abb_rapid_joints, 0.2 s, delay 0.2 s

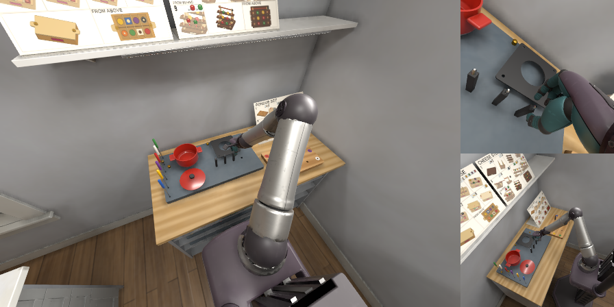R joints 41 49 25 102 24 -3 -53, 590 -149 111, 3 0 -100, 100 -2 3, 16, tips 15 25 124, 15 69 125, 7 44 74, -10 40 66, -21 39 60. Torso joints 808. Base. Camera 14 122 831, 60 -26 -76, -39 -92 0
MoveAbsJ [41.0,48.6,25.2,101.7,24.3,-2.8,-53.3], vmax, fine, tool0;
g_MoveTo 15.8;
Set_thumb [15.0,25.4,124.1];
Set_index [15.1,68.9,125.2];
Set_middle [6.5,43.5,73.8];
Set_ring [-9.7,39.9,66.1];
Set_little [-20.9,38.8,59.9];
Set_torso [808.1];
Set_base [0.0,0.0,0.0];

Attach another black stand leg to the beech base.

MoveAbsJ [42.4,51.5,27.0,101.7,25.4,-5.7,-56.6], vmax, fine, tool0;
g_MoveTo 8.1;
Set_thumb [15.0,30.9,124.1];
Set_index [15.2,62.4,125.3];
Set_middle [6.5,43.0,73.7];
Set_ring [-9.7,40.6,66.4];
Set_little [-20.6,38.7,60.0];
Set_torso [810.2];
Set_base [0.0,0.1,0.0];
